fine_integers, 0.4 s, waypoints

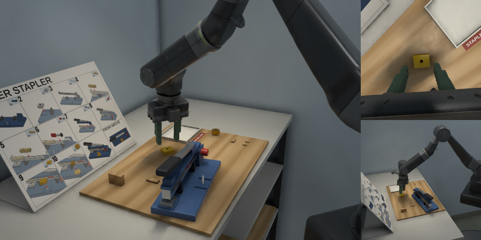R 594 304 904, 11 2 -99, 14 -99 0, 47. Base. Camera -324 558 1349, 88 -28 -38, -31 -95 -1
59412,30377,90361,-31189,-2184,-1717,4743,0,0,0

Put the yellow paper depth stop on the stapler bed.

59529,30307,87139,-31189,-2197,-1713,4743,0,15,0
